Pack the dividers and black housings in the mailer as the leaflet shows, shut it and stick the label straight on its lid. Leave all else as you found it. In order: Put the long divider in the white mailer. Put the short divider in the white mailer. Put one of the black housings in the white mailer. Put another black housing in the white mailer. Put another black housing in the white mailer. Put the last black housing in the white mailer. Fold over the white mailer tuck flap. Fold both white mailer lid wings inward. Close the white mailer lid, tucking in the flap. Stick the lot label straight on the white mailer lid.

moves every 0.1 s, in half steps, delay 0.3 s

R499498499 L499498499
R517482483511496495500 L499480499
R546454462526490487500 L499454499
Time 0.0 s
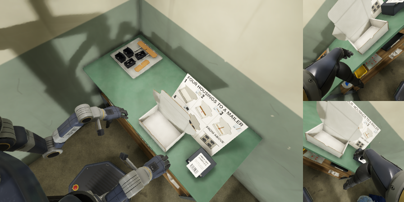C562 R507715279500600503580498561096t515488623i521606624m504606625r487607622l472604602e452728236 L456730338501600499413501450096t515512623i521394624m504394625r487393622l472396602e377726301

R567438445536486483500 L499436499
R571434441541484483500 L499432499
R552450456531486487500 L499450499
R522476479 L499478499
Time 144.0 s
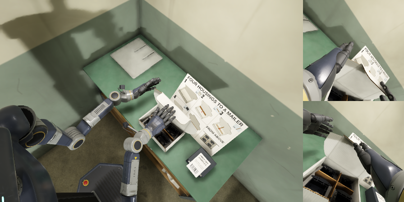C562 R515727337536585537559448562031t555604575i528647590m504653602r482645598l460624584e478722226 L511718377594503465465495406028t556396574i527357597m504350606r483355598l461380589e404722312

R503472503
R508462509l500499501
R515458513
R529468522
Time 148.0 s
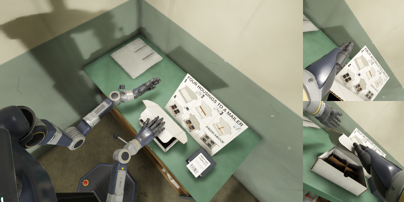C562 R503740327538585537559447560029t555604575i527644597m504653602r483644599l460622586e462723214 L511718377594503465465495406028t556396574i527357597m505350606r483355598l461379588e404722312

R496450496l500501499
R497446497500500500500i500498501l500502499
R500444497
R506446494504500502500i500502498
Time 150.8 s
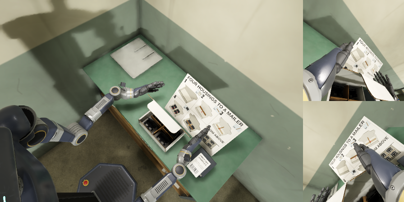C562 R555718329482502598598506518029t555604575i527643597m504653602r483645598l460623586e478722225 L511719372583507445445498417028t556396574i527357597m505350606r483355598l461380588e406720317

hold
R496498498
hold
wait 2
R483500500509498492500 L496502482507500490500
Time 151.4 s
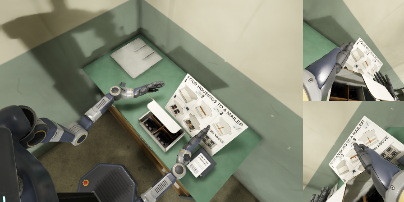C562 R555718329482502598598506518029t555604575i527643597m504653602r483645598l460623586e477722225 L511719372583507445445498417028t556396574i527357597m505350606r483355598l461380588e406720317

R467502501516498482500 L494504464515500483500
R469502505512500486500 L501504463510500488500
R476500509 L508500473
R477502505503502500500 L506500486
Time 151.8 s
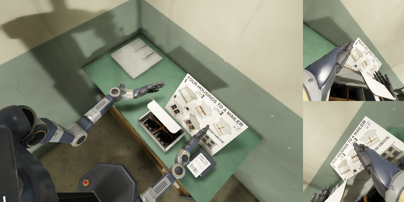C562 R551718329481497598598498519029t555604575i527643597m504653602r483645598l460623586e475723225 L511720368584505445445506417028t556396574i527357597m505350606r483355598l461379588e405721314

R473506495504502502500 L503498494500500500500l499498497
R466508491503502503500 Ll499498496
R463508491504500504500l500497503
R462506495507500504500l500497502 Ll500497496
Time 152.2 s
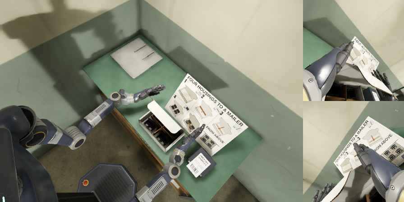C562 R547719330483495598598496517029t555604575i527643597m504653602r483645598l460623585e471723224 L512720365584504446446508416028t556396574i527357597m504350606r483355598l461379588e405722312

R462506498l500498501 Ll500497495
R462506503504500504500l499502497 Ll500498495
R463502510507502504500l499501499
R464502515507502504500 Ll500501498
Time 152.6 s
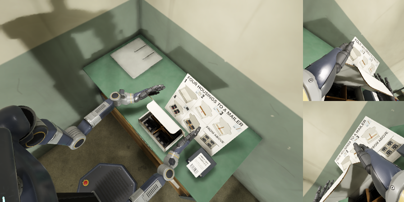C562 R540721327485492599599497515029t555604575i527643597m504653602r483645598l461621587e465724221 L512720366584504446446508416028t556396574i527357597m505350606r483355598l461378587e405722312

R467500518507500504500l499500500 Ll500501501
R470500518 Ll500500502
R473498518504500504500 L503500494500498500500
R481498512 L502500490496486496500l500501502
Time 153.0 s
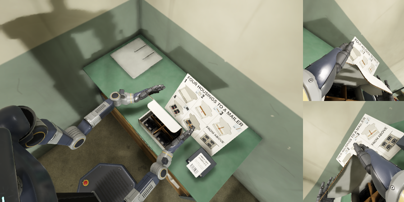C562 R533722330487489598599499513029t555604575i527643597m504653602r483645598l460622585e463724219 L512720366584504446446508417028t556396574i527357597m505350606r483355598l460378584e405722312

L499500484490476493500l500500501
R496498501503498500500l500500501 L495502477489474491500
Rl500498503 L492504472489476491500
Rl500497503 L492508469490484493500l500502502
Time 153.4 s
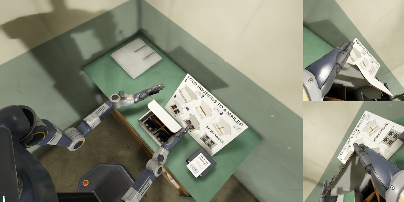C562 R530722332488488598599501513029t555604575i527643597m504653602r483645598l460625582e462724219 L512720365589500454455507411028t556396574i527357597m505350606r483355598l460377585e402723308

Rt499501500l500497503 L494508464492490494500l500503503
Rt501500500l500496505 L501506463493492493500l500502501
Rl500497504 L507504463493494493500l499499498
L511502465493494493500l499498497
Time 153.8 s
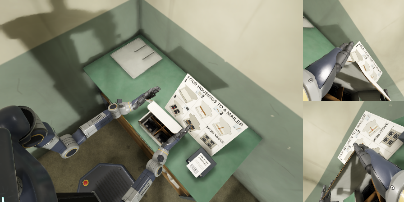C562 R530722332487487598599500513029t555604575i527643597m504653602r483645598l460626581e463724219 L510721361594494467468503405028t556396574i527357597m505350606r483355598l461379587e396724300

Rt501500500l500496506 L514500468494496494500
R496498501l500495506 L515500469494496494500
Rt499500500l500495506 L515498472
Rl500495505 L510498482497500497500
